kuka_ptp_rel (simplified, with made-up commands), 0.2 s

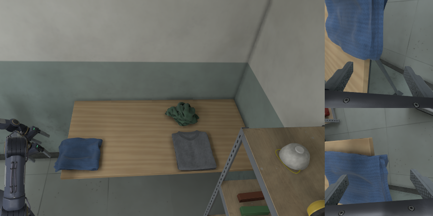R joints -40 49 3 96 -46 67 43, 432 2 141, 22 -38 -90, -43 79 -44, 110. L joints 24 49 20 92 24 24 -6, 590 143 73, 38 -61 -70, -37 59 -72, 90. Torso joints 517. Base. Camera -201 -998 1603, 67 25 -70, 41 -91 8

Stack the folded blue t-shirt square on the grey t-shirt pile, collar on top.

R: PTP_REL {A1 -1.86, A2 1.84, A3 -0.92, A4 -0.49, A5 -1.28, A6 0.74, A7 1.87}
L: PTP_REL {A1 1.42, A2 0.67, A3 1.34, A4 0.10, A5 0.38, A6 -0.39, A7 -1.36}
L: GRIP(109.7)
